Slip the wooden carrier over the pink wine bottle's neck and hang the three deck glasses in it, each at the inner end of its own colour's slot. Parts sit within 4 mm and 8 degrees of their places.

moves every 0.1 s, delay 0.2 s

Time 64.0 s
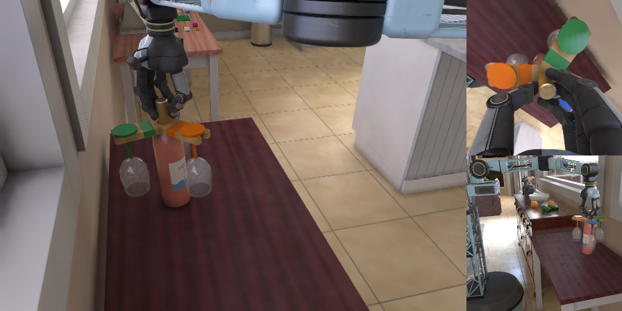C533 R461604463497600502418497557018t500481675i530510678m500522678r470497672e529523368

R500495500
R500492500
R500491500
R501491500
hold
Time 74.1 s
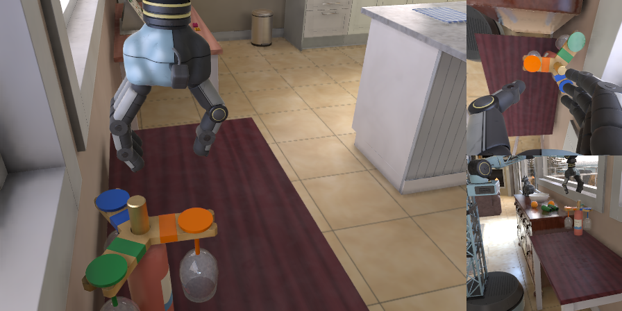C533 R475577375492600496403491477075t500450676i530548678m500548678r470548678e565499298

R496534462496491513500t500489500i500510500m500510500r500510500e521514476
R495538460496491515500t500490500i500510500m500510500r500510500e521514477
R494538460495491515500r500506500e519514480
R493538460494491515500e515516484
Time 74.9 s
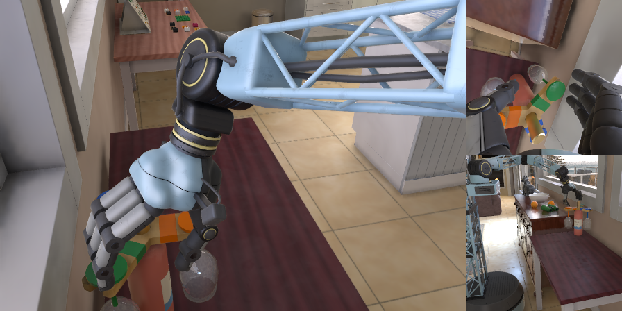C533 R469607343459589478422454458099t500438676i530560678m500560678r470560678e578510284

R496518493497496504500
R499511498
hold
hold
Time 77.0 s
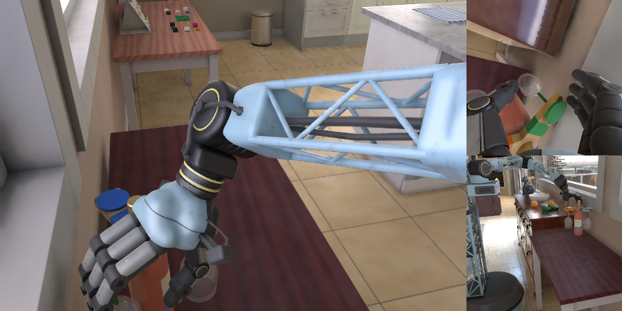C533 R467616339453583470430444455100t500438676i530561678m500560678r470560678e576518284

R529467502e521473490
R533467503500500500500e523475490
R533468503e523474491
R530472503e521476493
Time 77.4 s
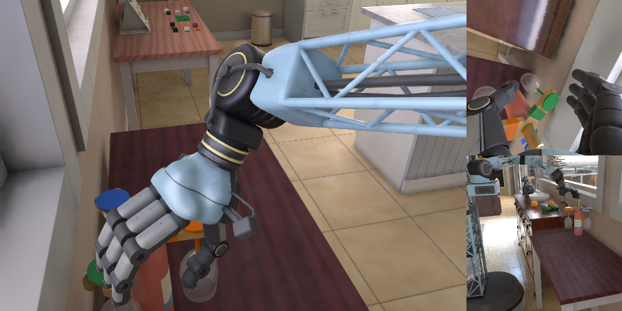C533 R476603339452583470431444455100t500438676i530561678m500560678r470560678e583508280

R525477503e517481495
R518483502e513487496
R513490501
R506495501
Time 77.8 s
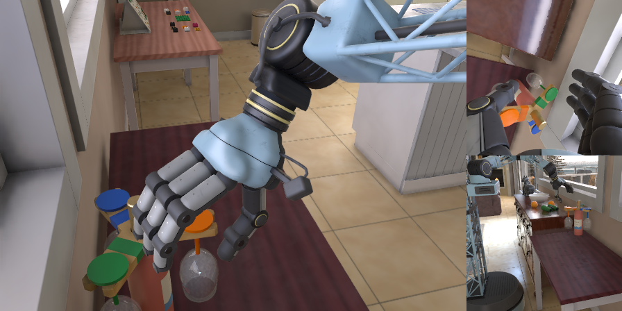C533 R490590340452582470431443456100t500438676i530561678m500560678r470560678e594497276

hold
hold
hold
hold
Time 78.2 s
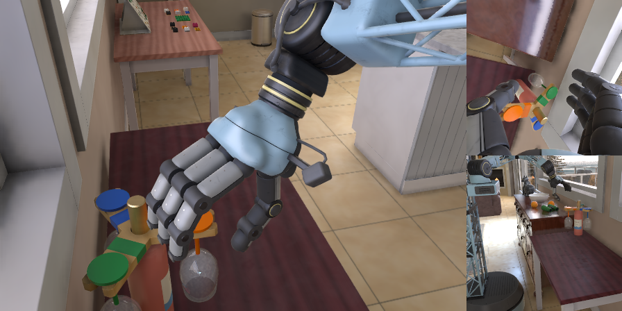C533 R492588341452583470431444455100t500438676i530561678m500560678r470560678e595496276

hold
hold
hold
hold
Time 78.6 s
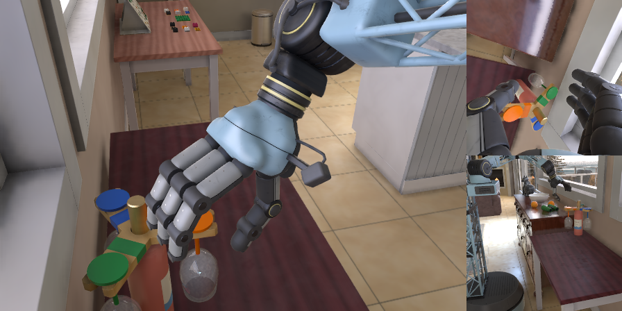C533 R492588341453583469430444455100t500438676i530561678m500560678r470560678e595496276

hold
hold
hold
hold
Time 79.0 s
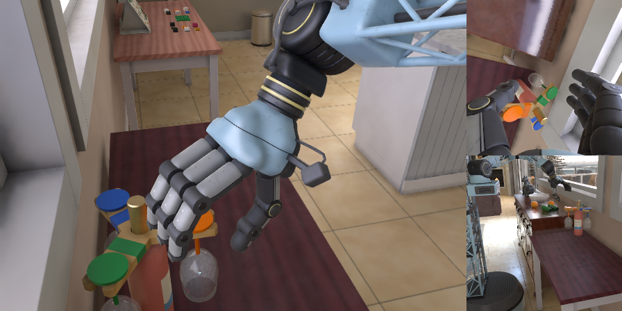C533 R492588341453583469430444455100t500438676i530561678m500560678r470560678e595496276

done
